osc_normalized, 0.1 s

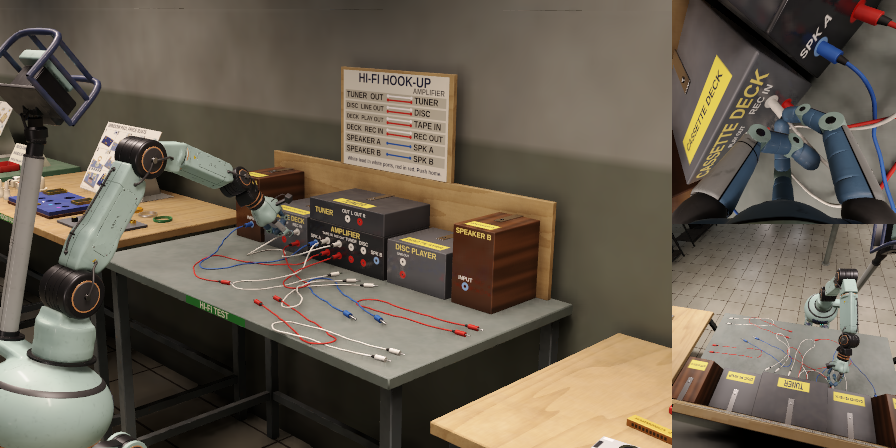R 707 41 77, 71 -9 -70, -70 -9 -71, 14, tips 0 28 100, 8 2 143, -8 2 142. Base. Camera -936 -1950 745, 66 71 -24, 73 -68 0

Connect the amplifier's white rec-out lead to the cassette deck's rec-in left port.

[0.000, 0.000, 0.000, 0.000, 0.000, 0.000, 0.69, 0.000, 0.000, 0.000, 0.056, 0.010, 0.013, -0.050, 0.007, 0.009, 0.000, 0.000, 0.000]
